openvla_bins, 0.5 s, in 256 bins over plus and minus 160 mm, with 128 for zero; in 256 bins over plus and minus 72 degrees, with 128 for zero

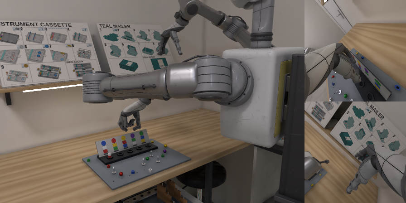R 85 -240 1220, 3 97 23, -73 -14 67, 104, tips 9 -10 133, 25 112 135, 7 113 135, -11 113 131. L -102 135 1159, 0 98 22, 95 -7 30, 12, tips 16 -31 123, 18 -71 124, 7 -47 80, -11 -44 71. Base. Camera 497, -2 -97 -23

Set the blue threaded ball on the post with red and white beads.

128 128 128 128 128 128 255 128 128 128 128 128 128 128 128 128 128 128 128 110 120 126 133 181 140 29 128 128 128 128 128 128 128 128 128 128 128 128 128 128 128
